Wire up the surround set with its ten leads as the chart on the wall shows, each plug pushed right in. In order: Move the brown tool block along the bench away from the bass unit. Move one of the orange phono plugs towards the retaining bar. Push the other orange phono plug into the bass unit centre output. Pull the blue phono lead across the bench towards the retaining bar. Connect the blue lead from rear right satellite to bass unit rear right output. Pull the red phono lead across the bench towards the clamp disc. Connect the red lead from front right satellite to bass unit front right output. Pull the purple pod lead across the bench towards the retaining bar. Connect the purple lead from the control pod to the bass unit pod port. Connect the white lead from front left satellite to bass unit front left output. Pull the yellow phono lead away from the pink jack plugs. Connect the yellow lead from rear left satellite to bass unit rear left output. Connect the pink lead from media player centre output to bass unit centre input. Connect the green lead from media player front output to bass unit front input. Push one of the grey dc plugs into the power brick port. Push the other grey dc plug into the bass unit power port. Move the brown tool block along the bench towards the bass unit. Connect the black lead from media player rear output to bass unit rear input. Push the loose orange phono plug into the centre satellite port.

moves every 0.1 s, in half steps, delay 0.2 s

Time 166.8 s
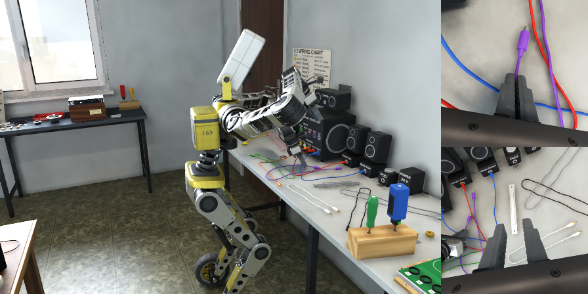C519 R600593594556582511518500402023e555565520 L603672658546588493487500401003e563598727

L481502528500482500523
L492502519500488500500
L498502506
hold
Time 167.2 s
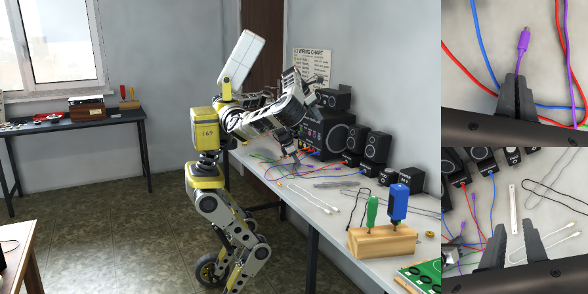C519 R600593594556582511518500402023e555565520 L597672663547588499499500400018e561598730

L499498502
L492478502
L488458499
L496450495501504496500
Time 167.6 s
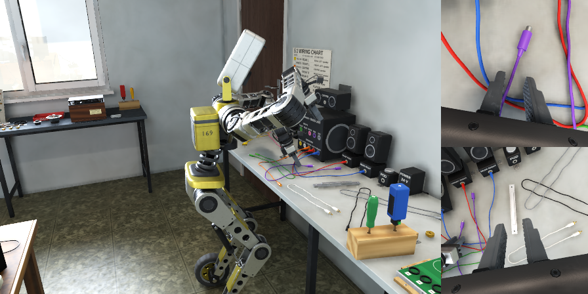C519 R600593594556582511518500402023e555565520 L597671663547588499500500400026e561598730

L508452488500508490497e499470502
L524456483499512484500
L531464480500514483500
L522480489501510488500
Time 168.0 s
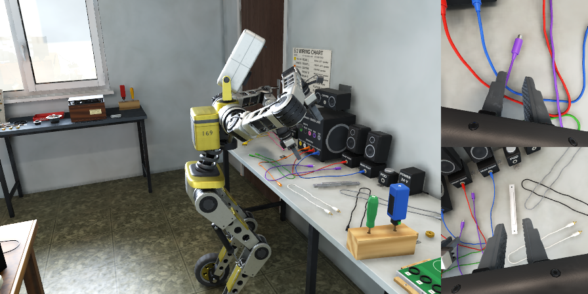C519 R600593594556582511518500402023e555565520 L597661662552586497496499400023e560593732

hold
hold
hold
hold
hold
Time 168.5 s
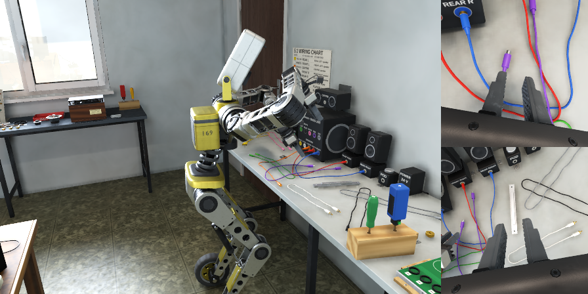C519 R600593594556582511518500402023e555565520 L601657660557582494490500401023e560591731

hold
hold
L500502500
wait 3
L518520505
L538540512500502500500
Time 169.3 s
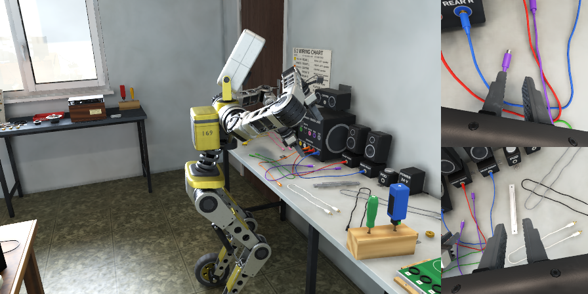C519 R600593594556582511518500402023e555565520 L601657660557582494490500401023e560591731

L541546514
L535544512500502500500e502516497
L524542507
L516538501
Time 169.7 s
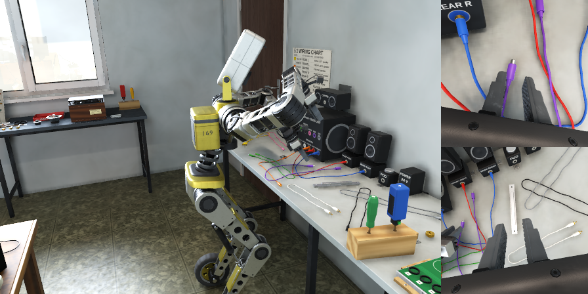C519 R600593594556582511518500402023e555565520 L608665662557582494489500401023e560595731

L507530500
L502520501
L500512500
L500506500
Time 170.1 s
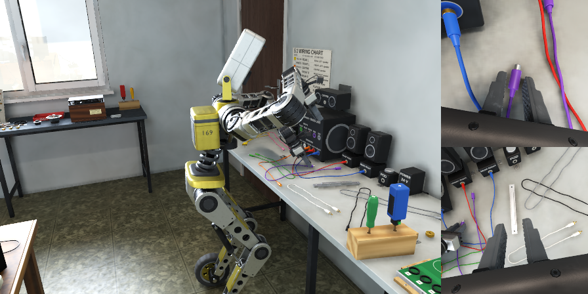C519 R600593594556582511518500402023e555565520 L611673663557582494488500401023e561599730

hold
hold
L500504500500500500477
hold
hold
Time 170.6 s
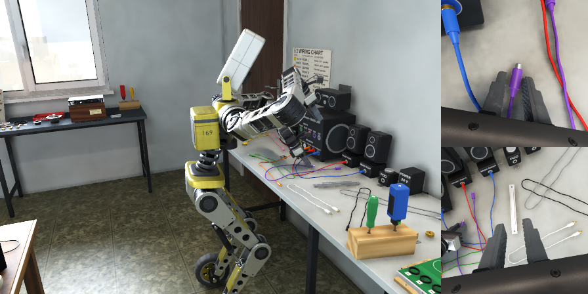C519 R600593594556582511518500402023e555565520 L611674663557582493488500401022e561600730

hold
R504506505 L500500500
R517532529 L496486502
R531562553 L492468504500498500500
R538576565 L489458509500494500500
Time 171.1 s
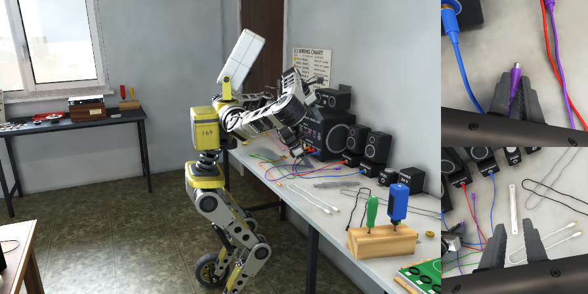C519 R601594595556582511518501402023e555565520 L611673663557582493488500401012e561600730

R537578567500502500500e558486560 L486460513500492500500e492472512
R537578567e558490564 L486460517500490500500e491472513
R537576567e560502568 L483462525500486500500e487476515
R539576566e559512570 L482466529500484500500
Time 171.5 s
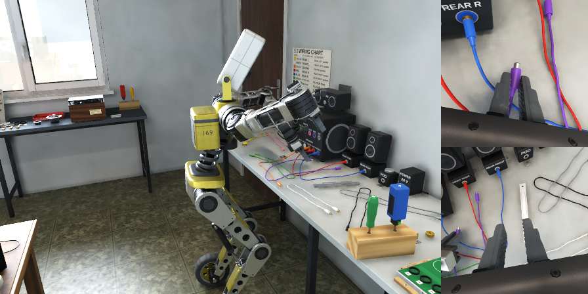C519 R609611609556582510517500401023e567562531 L608665665557582496493500400012e559595732

R539576566e555518575 L482470529500482500500
R538576565 L481472531500480500500
R538576565501502498500 L480474532500480500500
R539578566 L480474532500480500500
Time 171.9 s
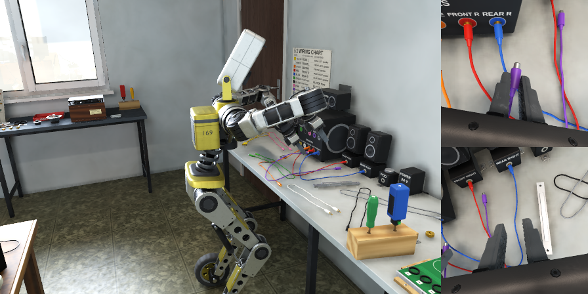C519 R617627624556582510517500401023e580564546 L604657671558582503505500400012e556591736

R538576568 L481476531501482503500
R539576566e529542578 L482476529502482501500
R538574565 L483476527500482500500
R533566557 L483480527500484500500
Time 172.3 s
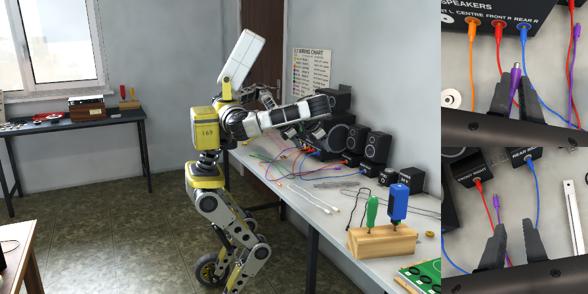C519 R625644638556582509516500401023e589573563 L600652678556582511520500402012e553588739

R527554545 L486482524500486500500
R516530526 L493488514
hold
R503498499
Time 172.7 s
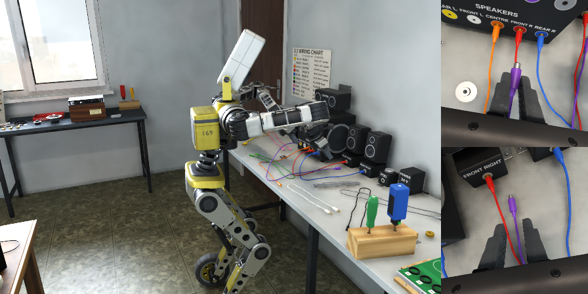C519 R632658649556582509516500401023e593583578 L597647684555582517531500405012e550586742

hold
hold
hold
R522518503500496500500
R543536505500492500500
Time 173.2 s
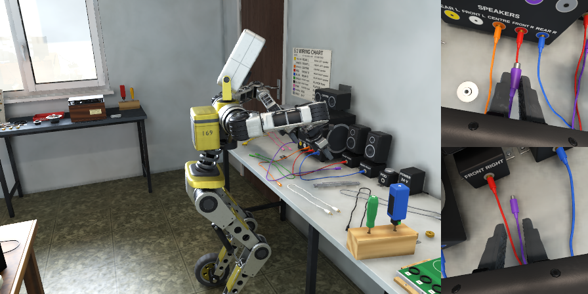C519 R632658650557582509516500401023e593584579 L597647684555582518531500405012e550586742

R545546505500490500500
R540544506500492500500 L500500500500498500500
R528542505500494500500
R515538503e501522513 L500500500500500500500
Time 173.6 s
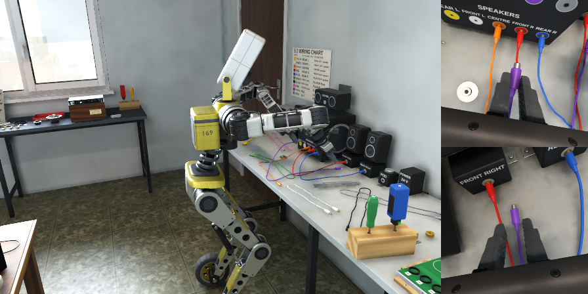C519 R639664651556582512521500402023e594589580 L597647684555582518531500405012e550586742

R507528500e499512512
R502520501
R500514500
R500506500
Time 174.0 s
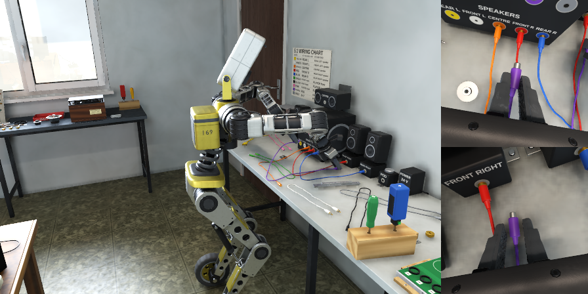C519 R644672651556582514523500403023e594594583 L597647684554582518531500405012e550586742

hold
hold
R500502500500500500477
hold
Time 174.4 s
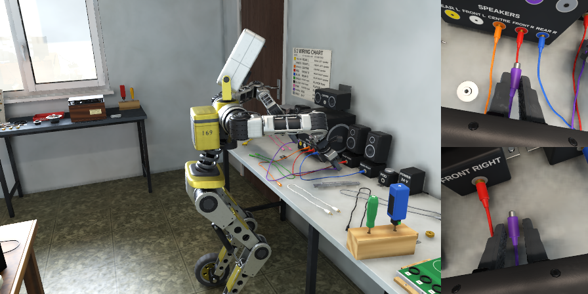C519 R644674651556582514523500403023e594595583 L597647684555582518531500405012e550586742

hold
hold
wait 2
R495468497 L508496503
R491432492 L518494505
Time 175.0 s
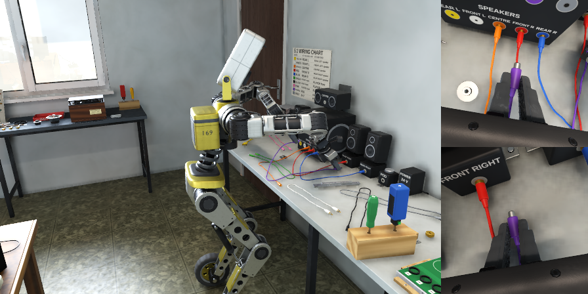C519 R644674651556582513523500403013e594595583 L597647684554582518531500405012e550586742

R500412478500498500500 L523492506e499486497
R511412464 L520492506e499488497
R523424443499496502500 L520490506500498500500
R529444423499496502500 L521492505
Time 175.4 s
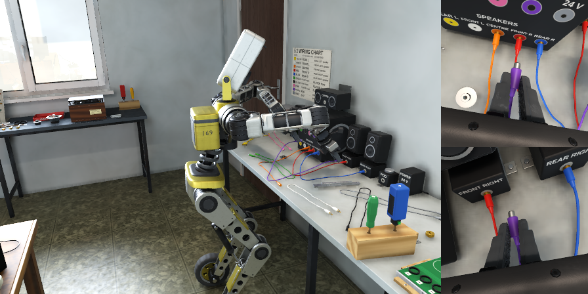C519 R643659648556582514524500403013e594587578 L600646685554582518531500405012e550585742

R532466408500496500500e483478420 L523492506
R534482402500496500500e478486419 L520492506
R532494401500496500500e478500424 L517492507
R532506401500496500500e476506430 L517494504
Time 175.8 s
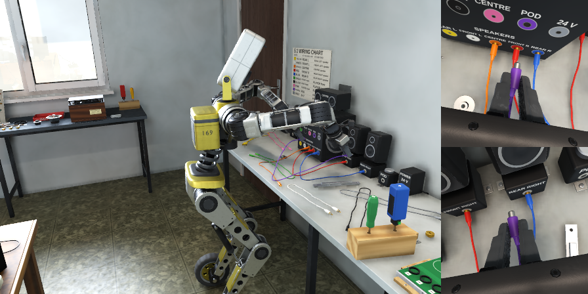C519 R650648630555582516527500404013e591580562 L605644686554582518532500405012e550584742

R539520405500496500500 L515494503
R543538413500496500500 L512496504500498500500
R546562437 L514496505
R546578461500498500500 L514494505
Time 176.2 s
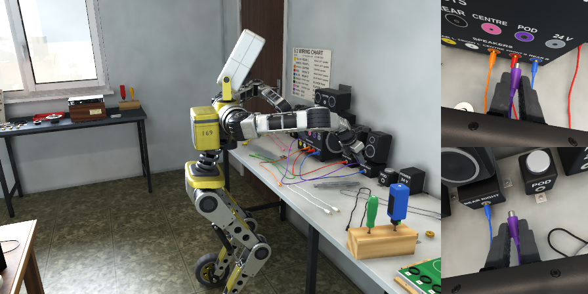C519 R657651609554582518530500405013e586581547 L608643687554582518532500405012e550584742

R540578477498496499500 L514494505
R533564484 L512494504
R517536493 L509496501
R506510499
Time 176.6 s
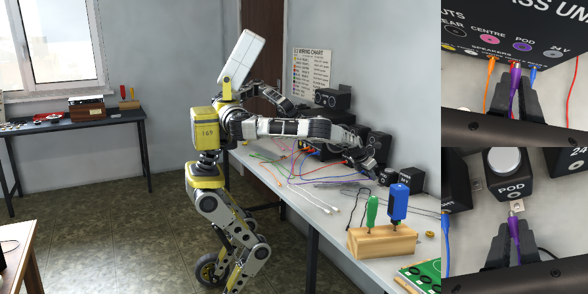C519 R667667601554582518533500406013e587591547 L611642688554582519533500406012e550583741

hold
hold
hold
R511500505 L508502503
R521498508 L517502507
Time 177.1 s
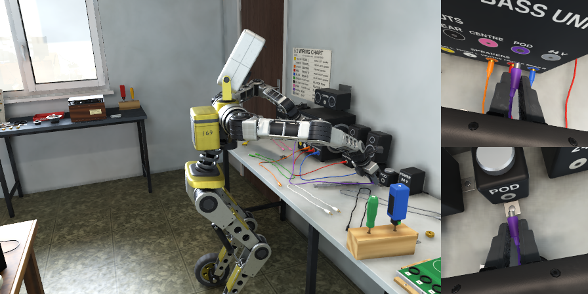C519 R668670600554582518533500406013e588594549 L612641688554582519533500406012e550583741

R521500508 L520502506
R515500506 L517500504
R512500504 L510500502
R510500502 L508500503
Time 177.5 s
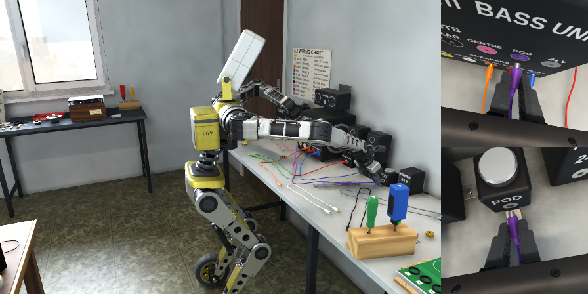C519 R672669601554582518533500406013e589595552 L615642689554582519533500406012e551584741

R508500503 L508500503
R508500503 L508500503
hold
hold
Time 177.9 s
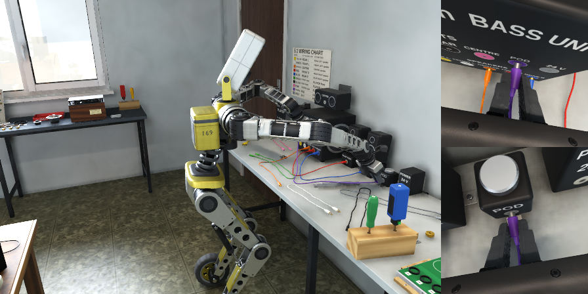C519 R673669602554582518533500405013e590596554 L617642690554582519533500406012e551584741

R508502503 L509500504
R513502506 L513500506
R515502506 L517500507
R517502507 L520500509
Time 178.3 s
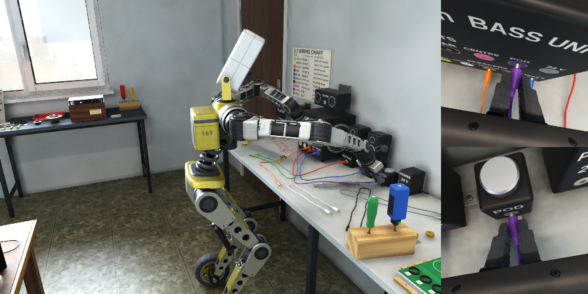C519 R674669602554582518533500405013e590596554 L617642690553582519533500406012e551584740

R517502507 L523500509
R520502509 L526500511
hold
R520500506
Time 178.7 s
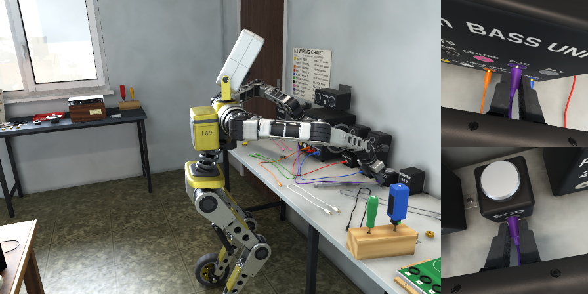C519 R675669602553583518533500405013e590597556 L618642690552583518533500405012e551584740

R512500504e502492504 L511500505
R506500502503498495513 L503500502501500496514
R503500502 L502500501
R502504501501500498500
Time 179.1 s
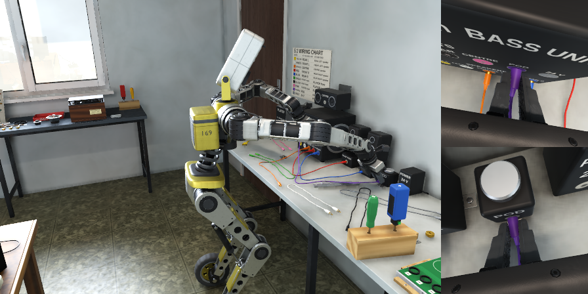C519 R675669602553583518533499406013e591596556 L619642690553583518533500405012e552584740

R498502499
R497496498 L496496499
R483474493 L485474494
R469452488 L469452488
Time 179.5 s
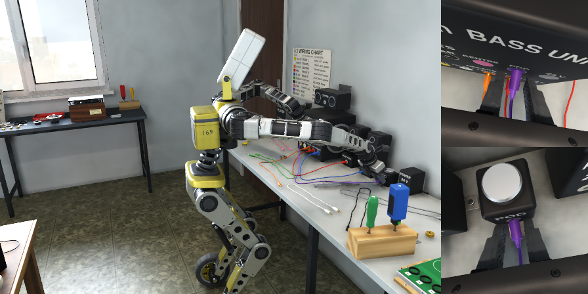C519 R676670603554582519533500406026e591596556 L619642691554582518533500406026e551584741

R461440485 L460442487
R463446487 L462446488e486468503
R479468492 L479466492e492474497
R492490497
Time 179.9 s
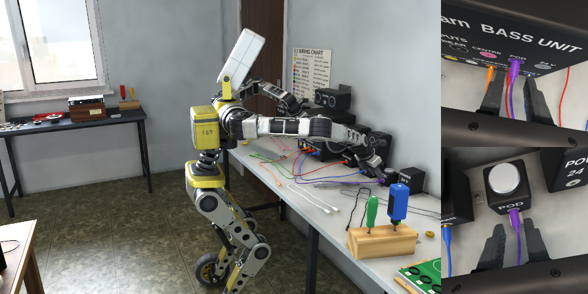C519 R670661601554582519533500406026e587589548 L613633689554582518532500405026e549580742

hold
hold
R467476519500504500500 L507478486500510500500
R433450537500508500500 L515458474500522500500
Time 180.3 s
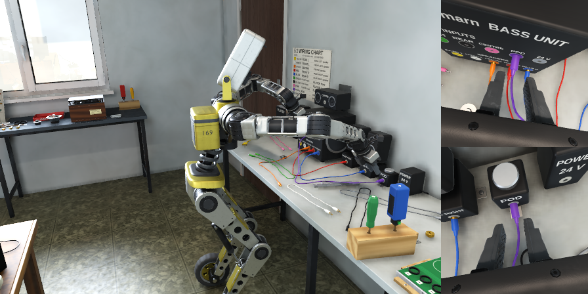C519 R667657600554582519533500406026e586587545 L610629688554582518533500405026e548577742

R420438542500510500500e483452486 L519450472500526500500
R420442542500510500500e486452495 L521452470500526500497
R423444541500508500500 L522454469500526500500
R420444542499508502500 L523458467500528500500
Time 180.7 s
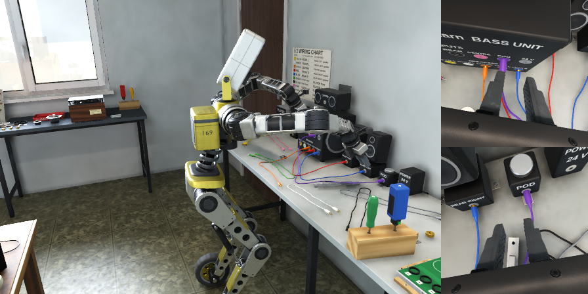C519 R655648606555582517529500404026e583580543 L613622683556582511520500402026e548574741

R420442542499508502500 L524462465500528500500
R422442543500508500500 L524466465500526500500
R422442543500510500500 L526472462499526497500
R420442542499510502497e496452531 L530482457498526499500
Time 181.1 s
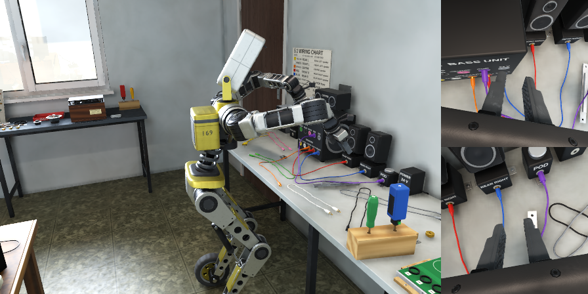C519 R638635615556582513523500403026e581572543 L618612676557582500500500400023e550572738

R422444543499508502500e493448534 L532490454500526500500
R422444543500508500500e491450540 L531494451500526500500
R420444542502508501500e489450544 L531498451500526500500
R423444541501508503500 L529500454500524500500
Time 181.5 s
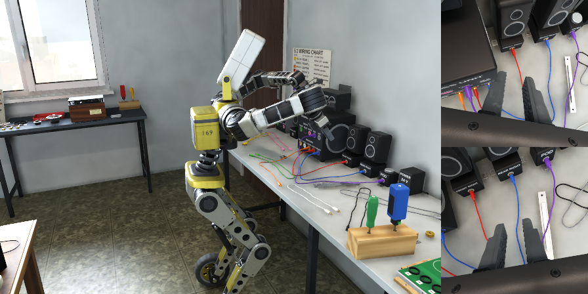C519 R621623624557582509516500401023e580562550 L624608667556582488480500402023e554571733

R433450537499508502500 L530498457498522499500
R446462528500506500500 L526500462498520499500
R470478516500504500500 L516500477
L504500491501504498500
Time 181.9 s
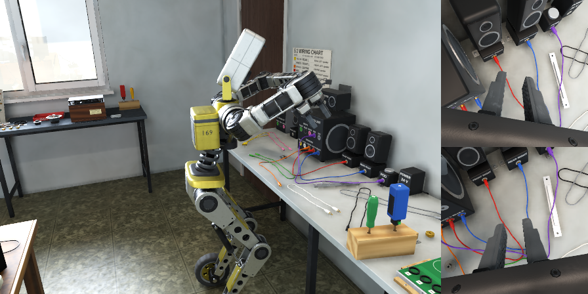C519 R604611633557582505509500400023e577551559 L631607657552582478462500407023e560573726

R499500502
L500500500500500500500
hold
hold
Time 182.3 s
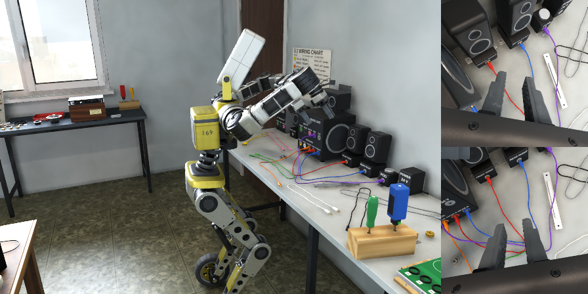C519 R600608635557582504508500400023e576549562 L633607653552582476457500410023e561573724

Re515522496
Re531546497
Re536554498
Re533556501
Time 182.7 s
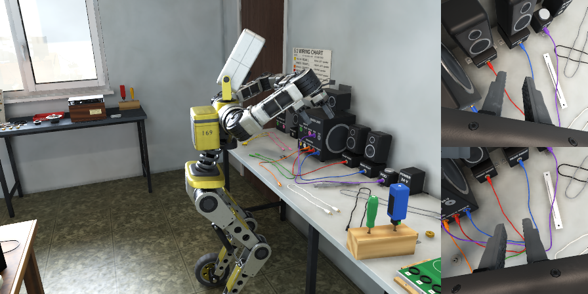C519 R600608635557582504508500400023e578551562 L633607653552582475457500410023e561573724

Re531556504
Re530558506
R502500501e528558509
Re519544508
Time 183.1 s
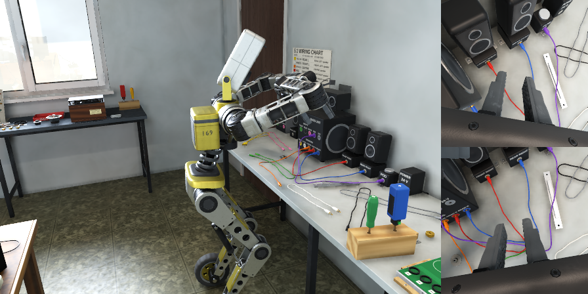C519 R600608635557582504508500400023e585563562 L633607653552582475457500410023e561574724

hold
hold
hold
B500500497
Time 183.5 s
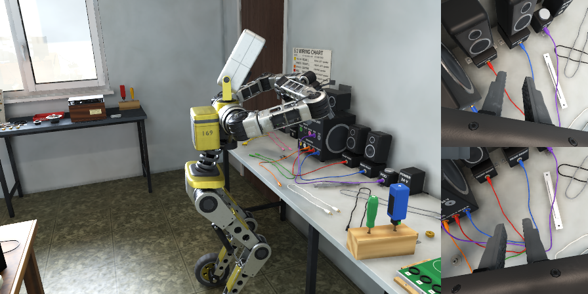C519 R600608635557582504508500400023e589572564 L633607654552582475457500410023e561574724

B498500488
B497500475
R499500497 B495500463
R499500497 B494500452
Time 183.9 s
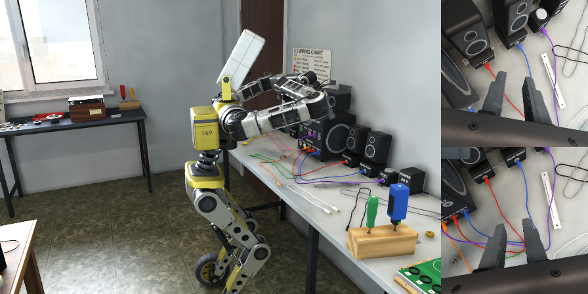C519 R600608633557582503505500400023e588571563 L633607650551582474455500411023e562574723

L501500498 B493500442
L499500497 B492501435
R501500498 B492501430
B491501426
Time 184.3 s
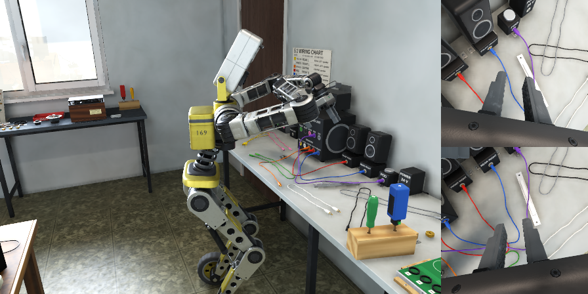C519 R596608616557582494490500401023e575571550 L632607628546582467441500419023e572574712

B491501424
R498500499 B491500425
B491500428
B492501432
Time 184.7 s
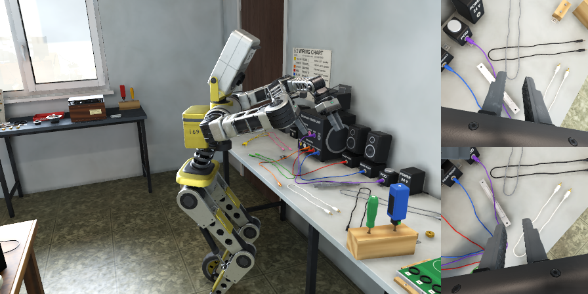C519 R586608594554582481467500405023e551571534 L623607597538582457425500434023e585574693

B493501439
B494500448
R502500501 B495500458
B496500469
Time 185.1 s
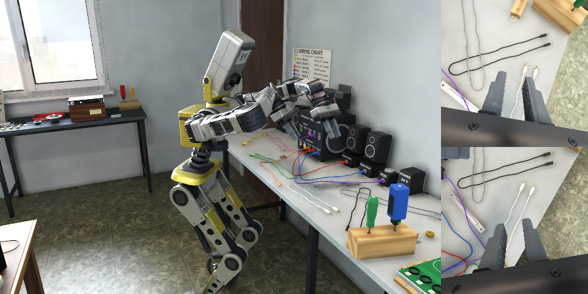C519 R573608576549582471449500414023e526571525 L611607573528582450413500451023e592574673

B498500481
L503500502
R502500501 L503500502
hold
